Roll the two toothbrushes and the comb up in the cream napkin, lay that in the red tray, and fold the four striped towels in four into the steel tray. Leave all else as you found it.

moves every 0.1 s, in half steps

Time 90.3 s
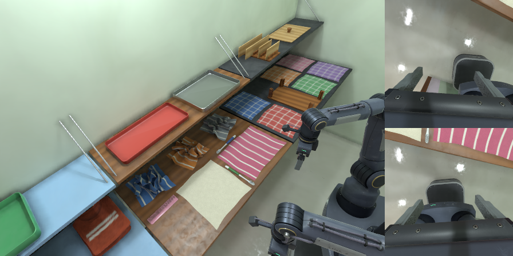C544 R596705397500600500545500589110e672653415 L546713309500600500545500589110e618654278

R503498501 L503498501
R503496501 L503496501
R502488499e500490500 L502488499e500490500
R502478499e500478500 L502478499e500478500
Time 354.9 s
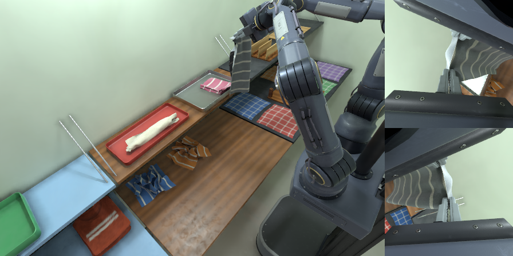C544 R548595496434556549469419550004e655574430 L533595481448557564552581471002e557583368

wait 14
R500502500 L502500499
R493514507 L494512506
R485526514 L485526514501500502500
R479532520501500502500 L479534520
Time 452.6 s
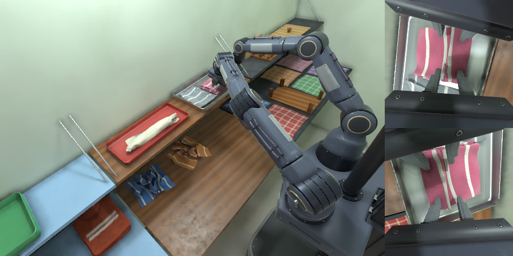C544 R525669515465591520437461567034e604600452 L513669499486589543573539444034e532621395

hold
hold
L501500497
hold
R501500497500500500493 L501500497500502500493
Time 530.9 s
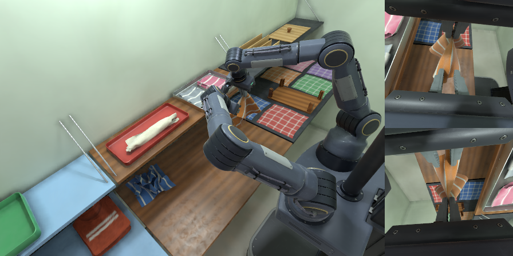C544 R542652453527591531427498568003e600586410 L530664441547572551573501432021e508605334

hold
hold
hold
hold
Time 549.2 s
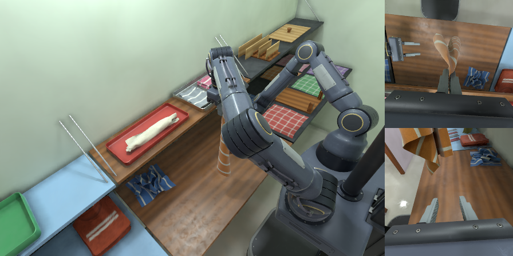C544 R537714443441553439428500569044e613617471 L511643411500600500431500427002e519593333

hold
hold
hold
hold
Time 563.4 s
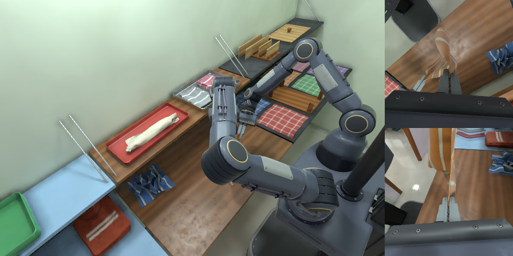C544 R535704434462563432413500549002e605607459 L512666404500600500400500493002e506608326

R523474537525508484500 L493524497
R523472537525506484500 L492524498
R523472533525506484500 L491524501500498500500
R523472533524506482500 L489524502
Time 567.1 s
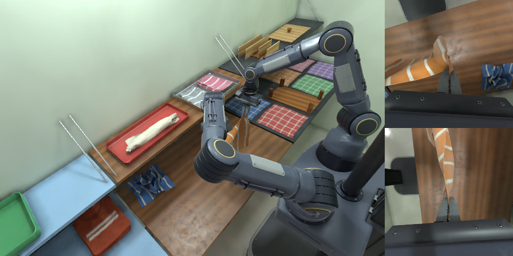C544 R544685452489599487424500565002e609584428 L504684410501600500412500452002e501615333

L503498501500464500500
R502500499500502500500 L502498499500464500500e503496501
L503498498501466502500
R503500498502502499500 L503498498500466500500
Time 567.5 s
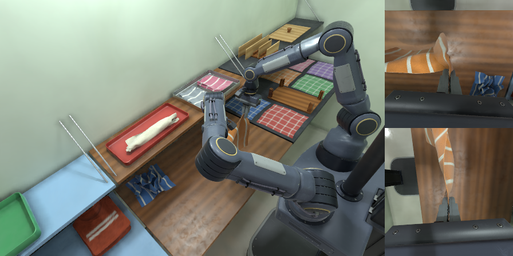C544 R544685452489599488425500566002e609584427 L504684410500600500425500434002e502613333

R502498499 L502498499500464500500
R502498499502502499500 L502498499500464500500
R503498501 L502498499500464500500
R504498500500502500500 L502498499500464500500
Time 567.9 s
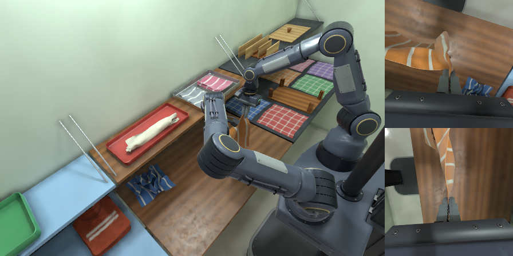C544 R544685452490599489426500567002e608584427 L504684410500600500447500415002e503611333

R503498501500502500500 L502498499500466500500
L502498499500466500500e501496502
R502500499502502499500 L501500497500464500500
L501500497500466500500
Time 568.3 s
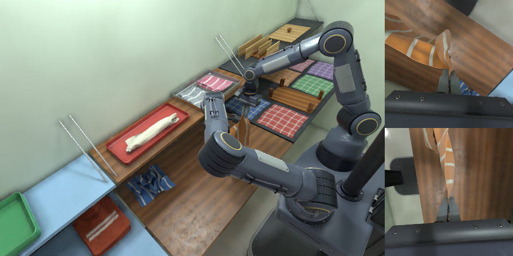C544 R544685452490599489427500568002e608584426 L504684410500600500469500405002e504609333

R503500498502502499500 L501498497500466500500
L501496497500466500500
R502498499500502500500 L500498496498466501500
L501498497500478500500
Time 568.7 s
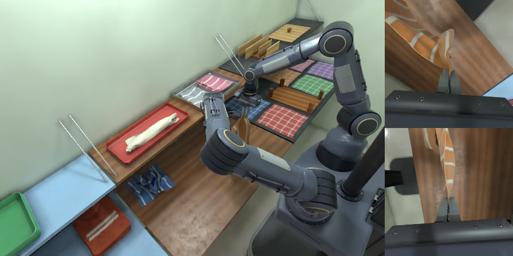C544 R544685452490599490428500569002e608584426 L504684409500600500492500400002e506607333

hold
hold
hold
hold
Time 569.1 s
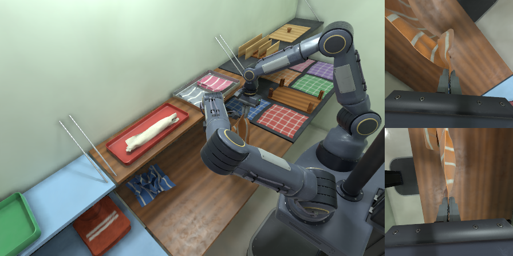C544 R544685452490599490428500569002e608584426 L504684409501600500494500400002e506607333

hold
hold
hold
hold
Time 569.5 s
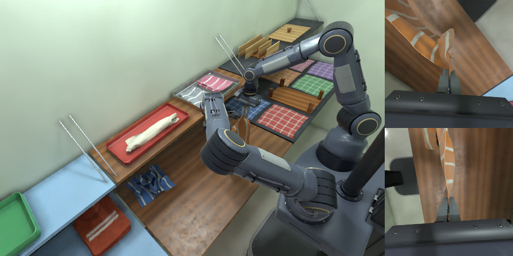C544 R544685452490599490428500569002e608584426 L504684409500600500494500400002e506607333

hold
hold
hold
hold
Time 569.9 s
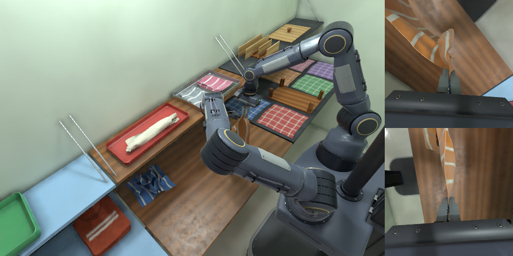C544 R544685452490599490428500569002e608584426 L504684409500600500494500400002e506607333

hold
hold
hold
hold
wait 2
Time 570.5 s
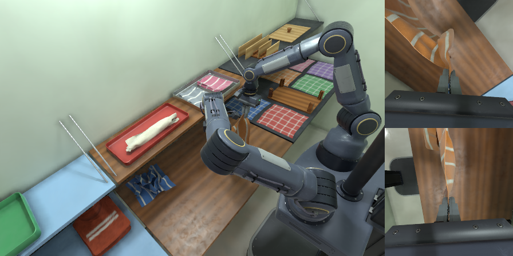C544 R544685452490599490428500569002e608584426 L504684409500600500494500400002e506607333

R504500507504500502500 L501500506504486502500
R505500516507502503500e500500493 L501502513507472503500
R504500518508502505500e500500493 L502502515508468502500
R503502520509502506500 L501502516510466501500
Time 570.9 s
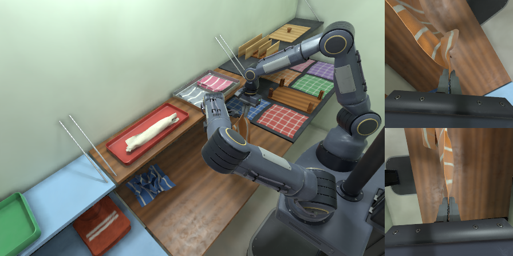C544 R544685454488599493428496569002e608584425 L503685412499600504508504400002e507606333

R503502520509500506500 L501504516511466503500
R503504520508500505500 L499504517511466503500e499500503
R501504521508502505500 L499504517511466503500
R501504521509502506500 L498506515510466501500
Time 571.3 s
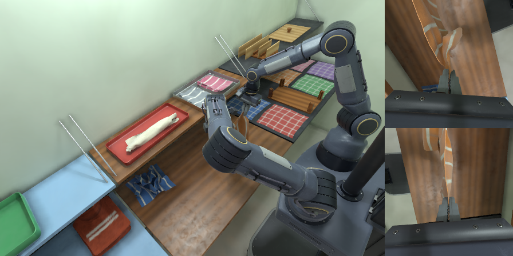C544 R544686458485599499429490569002e609584425 L503686415496599511532512406002e507605334

R501504521509502506500 L498506515510466501500
R501506521509502506500 L496506517510468501500
R498506520509500504500 L497506518511468503500
R498506520509500504500 L496506517509466504500
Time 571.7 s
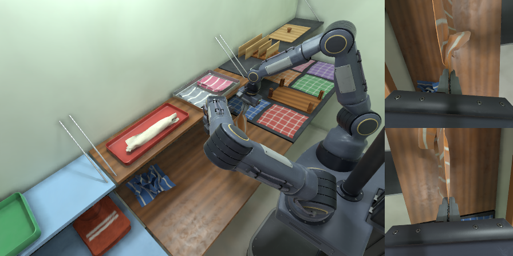C544 R544687463481598505430483569002e608584425 L502688419492598516553518417002e508604335

R498506520509502506500 L496506517509466504500
R500508519509502506500 L496506517510468501500
R498508520509500506500 L496508519510466501500
R497506521508500505500 L495508518511466503500
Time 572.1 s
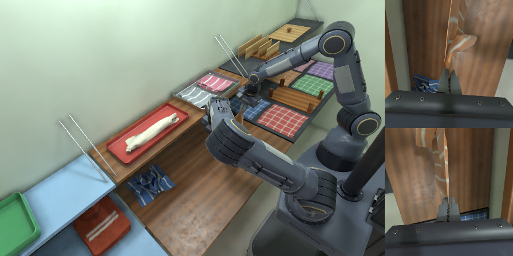C544 R543689467478597511431476568002e608584426 L501689423486597520571524434002e509603338

R497508521509502506500 L495508518509468506500
R497508521511502510500 L495508518506470510500
R497508518509500511500 L495508518506472513500e506500532
R497510521509500511500 L493510519506472513500
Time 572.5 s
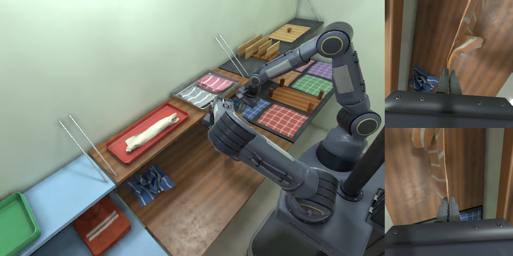C544 R542691471472595517433468567002e607585426 L499691426476595521582532452002e511602343

R494512520509502511500 L493512519507472512500
R494514520509502511500 L493512519507470512500
R494514520509500511500 L492512517506470513500
R494512520508500509500 L490512518506472513500
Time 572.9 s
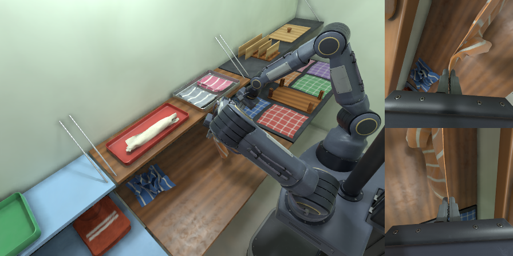C544 R540694476466591523436459565002e606586428 L497694430464591519587541471002e513602351

R496506512506500506500
L499502503502494503500
hold
L502498499
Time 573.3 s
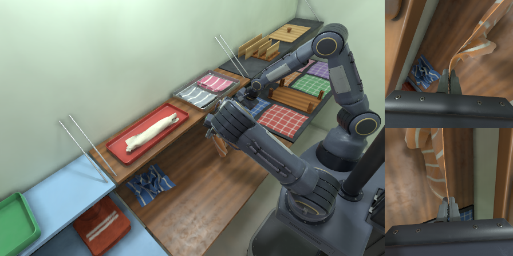C544 R540695478464590526437456564002e605587429 L496695432459589518587544478002e514602354

hold
hold
hold
hold
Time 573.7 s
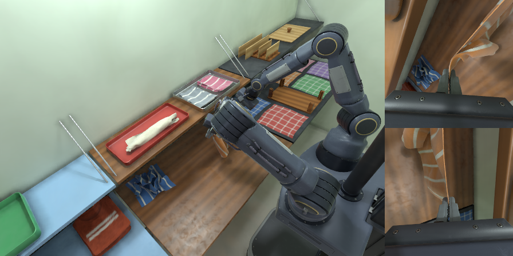C544 R540695478464590526437456564002e605587429 L496695432459590518587544478002e514602354

hold
hold
hold
hold
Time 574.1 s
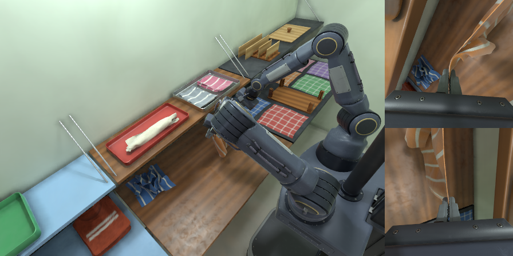C544 R540695478464590526437456564002e605587429 L496695432459590518587544478002e514602354

hold
hold
hold
hold
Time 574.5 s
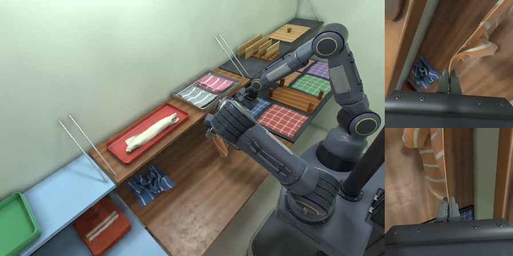C544 R540695478464590526437456564002e605587429 L496695432459590518587544478002e514602354

hold
hold
hold
hold
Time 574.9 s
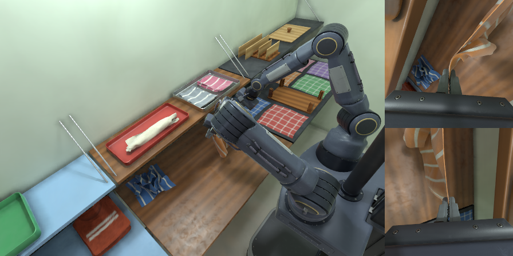C544 R540695478464590526437456564002e605587429 L496695432459590518587544478002e514602354

hold
hold
hold
R502522499 L503520498500502500500
R502542499 L503542498500506500500
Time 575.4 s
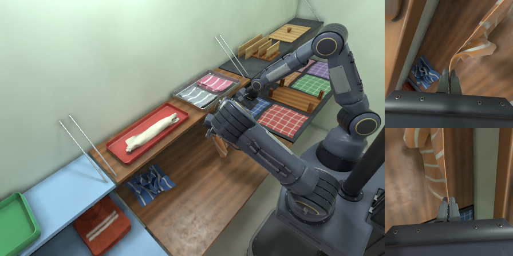C544 R540696477464590526437456564002e605587430 L496697432459590518587544478002e513603355

R503554498 L503556498500510500500
R505554497 L505554497500510500500
R513554490498500497500 L511554488500512496500
R520554483495500496500 L519552481499516494500e477526498
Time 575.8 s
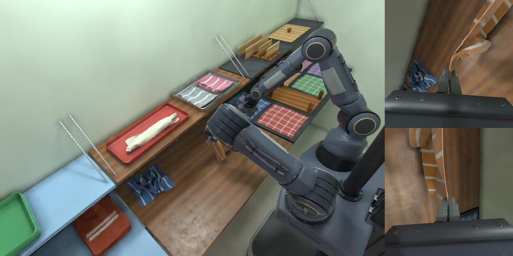C544 R540708477465590525436457564002e599592434 L497708431462590521586543471002e511607357

R530554472494500494500 L528554473497516492500
R537556465493500493500 L537556465496516490500
R541556460493500493500 L542556462496518490500
R542554462493500493500 L541554460495518492500
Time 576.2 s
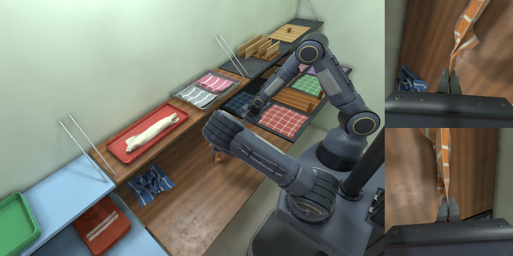C544 R546718471468592521435463566002e596596437 L503718426469592522584538462002e507612356

R542554462493498493500 L540554463494518490500
R540554466492498491500 L539554464493516488500
R539552464489498490500 L539552464493516488500
R540552463489500490500 L542552465494518490500
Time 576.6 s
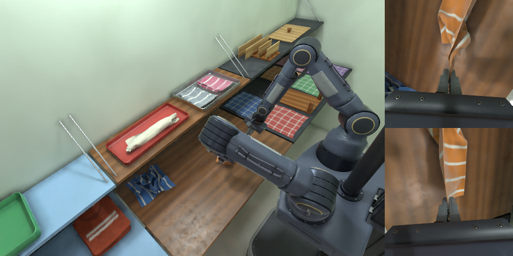C544 R555731463475596515432471567002e592601441 L511731417480596521581528449002e504617357

R540550463492500491500 L540550463494518490500e481534500
R542548462492500491500 L543550459491518489500e481536500
R544546458491498489500 L546548457491514489500
R548544456489498490500 L546544457491512489500
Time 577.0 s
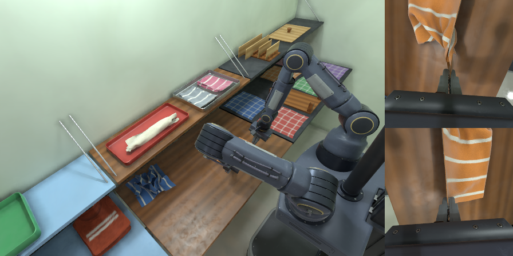C544 R563741455481598509430480569002e588607444 L520742409489598518576520438002e500623357

R551542454489498490500 L551540454491512489500
R549536458489500490500 L548536456491510489500
R531522471493500493500 L531522471493506493500
L513508487
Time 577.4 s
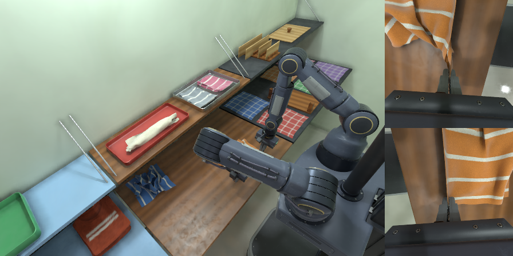C544 R571748447487599502429489569002e586613447 L528749402497599513573511432002e499629358

R503500498
hold
L500498500501500502540
L500498500501500502540
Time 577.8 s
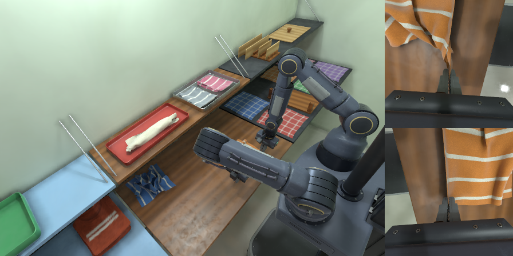C544 R572749447488599502429490569002e586613447 L529749401497599512572510432002e499629358

L502500499500500500540
L502500499500500500540
L502500499500500500540
L502498499500500500531
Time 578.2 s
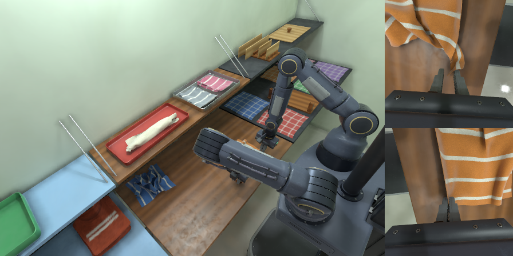C544 R572749447487599502429490569002e586613447 L528749401497599512572511432028e499629358

hold
hold
hold
hold
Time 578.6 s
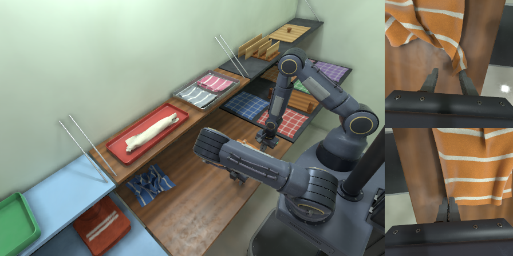C544 R572749447487599502429490569002e586613447 L528749401497599512572510432044e499629358

L496482490499500498496
L490464480498500497492
L484454475496500498500
L485458476496500498500
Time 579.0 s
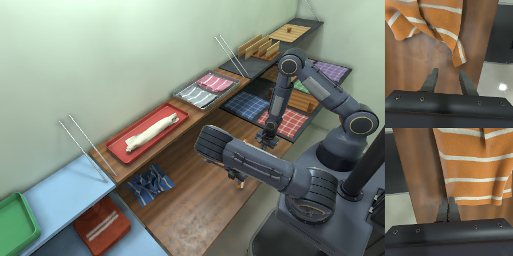C544 R572749447487599502429490569002e586613447 L526742397499599510573508432038e500622354

L492472486
hold
L502498499
hold
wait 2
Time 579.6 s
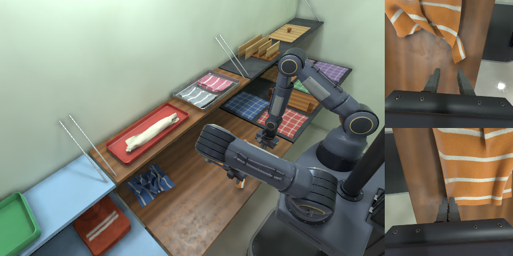C544 R572749447488599502429490569002e586613447 L525740396499600510573507432036e501618351

R495468503504500495500 L490488495505502492500
R487438510508500490500 L477478493509502485504
R480420510510500489500 L469472491514500482500
R481422512509500487500e505444407 L474476493514500482506
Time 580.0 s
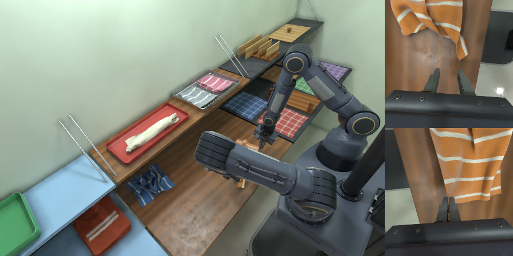C544 R570739448492600506428490569002e586604436 L521736395508599515573505432041e500617341

R482424513509500487500e507454409 L476476496513502483500
R482424509509500487500 L477476498513502483500
R485426510509500487500 L480478503513502483500
R484424508511500488500 L483480506513502480500
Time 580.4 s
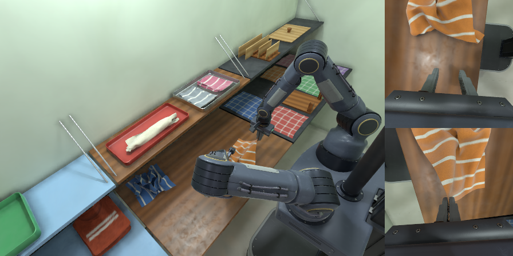C544 R566723451501599512427493568002e589595418 L516732395521595524573502431042e497622325

R484424508511500488500 L486480511516500480500
R483426506512500485500 L488480515517500482500
R483426506514500484500 L489480516518500484500
R483428503515500486500 L489482516518500484500
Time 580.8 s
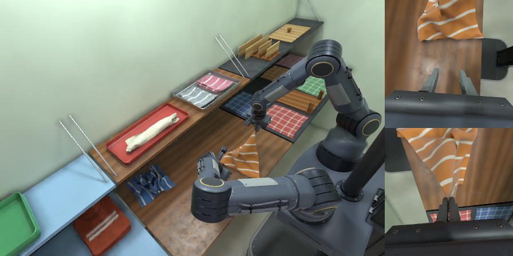C544 R562708452511597520427494568002e592591405 L513728398533588534572500431042e495631313

R482428502515500486500e507498446 L489482516520500483500
R481428500514500484500e503500451 L488482519520500483500
R483428499514500484500e501502460 L491484520520500483500
R483428499513502487500e502502466 L494486520518500484500
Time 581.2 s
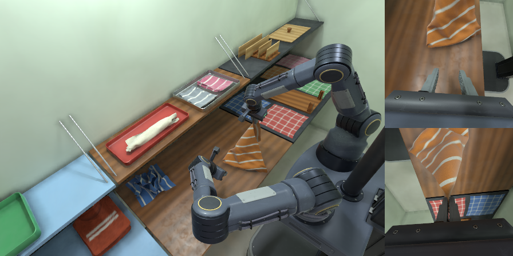C544 R557693452520593530426494567002e594590396 L510725401543578545572500431042e494642306

R486428500513500487500 L496488517518500484500
R488428500514500484500 L498490515518500484500
R491428501512500485500 L502492515517500485500
R491428501513500487500 L504494518515500486500
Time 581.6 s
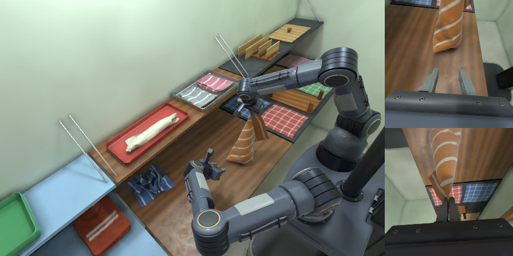C544 R554678452529588538426496567002e594590390 L509723405552566554572500431042e494653302

R493426500513500490500 L509494522513500487500
R493426500513500487500e497508480 L515494524511500488500
R494426501513500487500e494510483 L520496528511500488500
R494428499513500487500e493508485 L524496530513500490500
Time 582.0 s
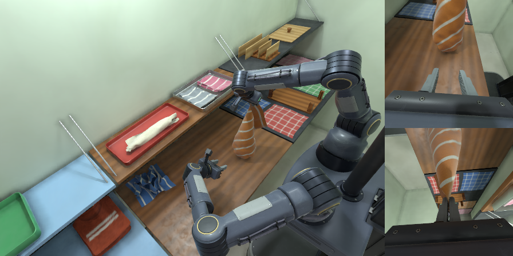C544 R552663452536581546425496566002e595591387 L511722409557556560572499431042e494661303

R496426500513500490500e496506490 L526496531514500489500
R498432501511500488500e495506492 L525496529513498490500
R500456500 L518498517
L510498508503500498500
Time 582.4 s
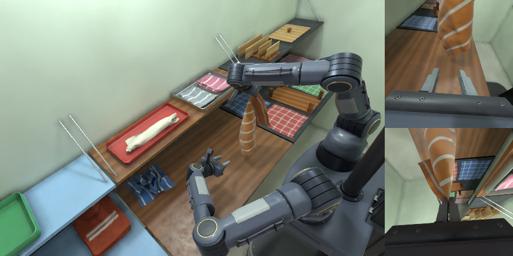C544 R551650452542575552425496566002e594591385 L516722415561547564573500431042e494668305

hold
hold
hold
hold
